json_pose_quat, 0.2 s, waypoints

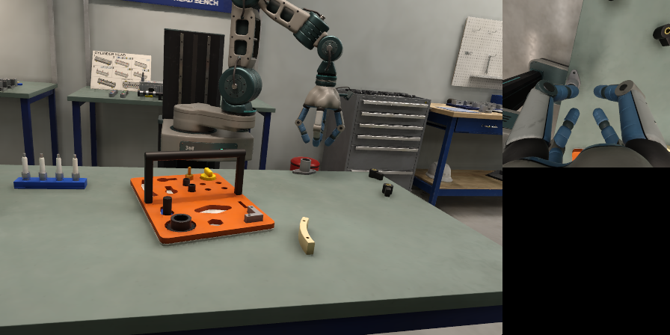R 278 359 120, 0 0 -100, 89 -46 0, 43, tips 0 -31 157, 31 0 157, 0 31 157, -31 0 158. Base. Camera 1326 -75 347, -93 21 -29, 19 98 9
{"arm": {"position": [0.278, 0.359, 0.120], "rotation": [0.001, 0.854, 0.521, 0.001], "gripper": 0.043, "thumb": [0.000, -0.031, 0.157], "index": [0.031, 0.000, 0.157], "middle": [0.000, 0.031, 0.157], "ring": [-0.031, 0.000, 0.158]}, "base": [0.000, 0.000, 0.000]}

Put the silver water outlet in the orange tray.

{"arm": {"position": [0.271, 0.354, 0.120], "rotation": [0.000, 0.860, 0.510, 0.001], "index": [0.032, 0.000, 0.157], "ring": [-0.032, 0.000, 0.158]}}
